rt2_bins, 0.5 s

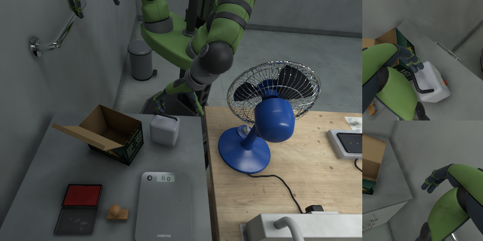R 519 50 380, 0 0 -100, 100 0 0, 118, tips 15 -28 141, 23 110 144, 6 110 144. L 501 437 179, -9 15 -99, -48 86 17, 118, tips 15 27 141, 23 -110 144, 6 -110 144. Camera 853 713 703, -49 -38 -79, -69 71 9

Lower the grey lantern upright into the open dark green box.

0 128 128 128 128 128 128 0 128 128 128 128 128 128 128 128 128 145 137 112 128 128 128 0 128 128 128 128 128 128 128 128 128
